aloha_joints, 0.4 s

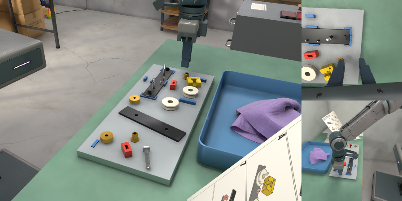R joints -35 50 1 75 -1 55 20, 567 366 58, 1 0 -100, -29 96 0, 28. Torso joints 481. Camera 844 -314 394, -41 73 -55, 86 51 3
[-0.617, 0.868, 0.016, 1.305, -0.020, 0.965, 0.346, 0.26, 0.481]

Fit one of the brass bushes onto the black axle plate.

[-0.600, 0.865, 0.040, 1.307, -0.042, 0.966, 0.258, 0.26, 0.481]
